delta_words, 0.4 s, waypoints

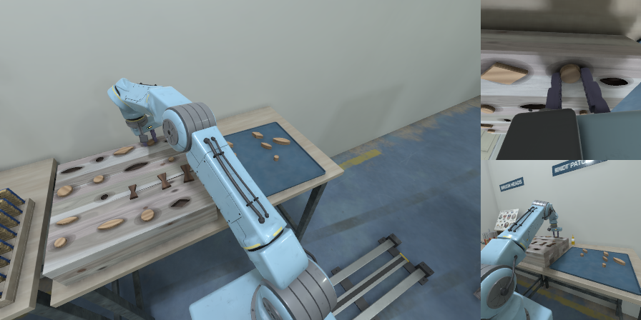R -354 515 610, -1 100 1, 75 -1 67, 28. Base. Camera 629, 0 71 71, 100 0 0

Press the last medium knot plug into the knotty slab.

R away 1 tipaway 0 open 12 B500500500
